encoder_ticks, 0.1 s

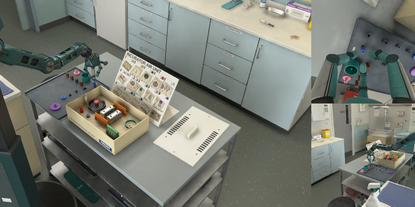R joints 29 43 48 -11 -52 -163, 588 -300 89, 0 0 -100, -73 68 0, 33, tips 0 -25 152, 22 13 152, -21 12 152. Torso joints 802. Base. Camera -1070 -787 1308, 76 4 -65, 9 -100 4
2378,2539,2592,1922,1453,199,33,0,-25,152,22,13,152,-21,12,152,802,0,0,2048

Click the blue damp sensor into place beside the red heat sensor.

2378,2538,2597,1922,1448,199,33,0,-25,152,22,12,152,-22,13,152,792,0,0,2048
